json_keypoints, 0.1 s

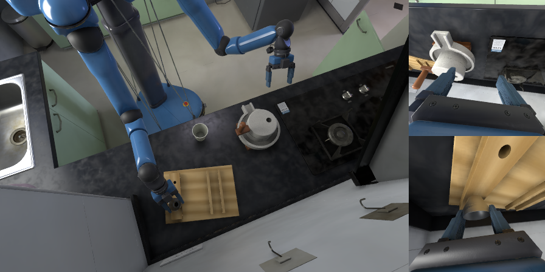R 682 -404 70, 62 -9 -78, 15 99 0, 55. L 630 322 192, 50 -35 -79, 55 84 -2, 94. Base. Camera 781 -318 1036, -23 23 -95, 70 71 0
{"right": {"points": [607.1, -392.6, 163.4, 676.2, -440.9, 70.1, 687.4, -366.5, 70.1]}, "left": {"points": [569.6, 363.7, 286.9, 661.0, 369.2, 190.6, 598.4, 274.0, 193.2]}, "base": [0.0, 0.0, 0.000]}

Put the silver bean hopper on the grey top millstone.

{"right": {"points": [607.3, -392.5, 168.9, 677.4, -434.4, 75.7, 686.7, -372.9, 75.7]}, "left": {"points": [569.6, 363.8, 286.9, 660.9, 369.3, 190.6, 598.4, 274.0, 193.2]}, "base": [0.2, -0.1, 0.000]}
